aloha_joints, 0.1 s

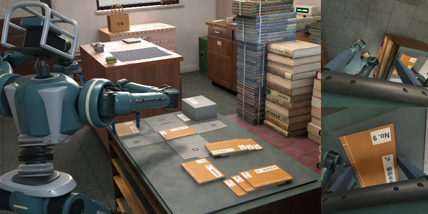R joints 77 33 -84 105 -101 92 31, 430 -104 22, 0 0 -100, 64 -77 0, 110. L joints 108 44 -83 115 111 -102 -63, 370 154 225, 0 0 -100, 67 -74 0, 110. Torso joints 252. Base. Camera -1055 -912 726, 87 36 -34, 37 -93 -5
[1.887, 0.767, -1.441, 2.015, 1.936, -1.783, -1.105, 1.00, 1.342, 0.574, -1.473, 1.824, -1.762, 1.598, 0.540, 1.00, 0.252, 0.000, 0.000, 0.000]

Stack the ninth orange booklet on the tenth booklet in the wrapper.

[1.887, 0.766, -1.441, 2.015, 1.936, -1.783, -1.105, 1.00, 1.342, 0.575, -1.473, 1.825, -1.762, 1.598, 0.540, 0.93, 0.252, 0.000, 0.000, 0.000]
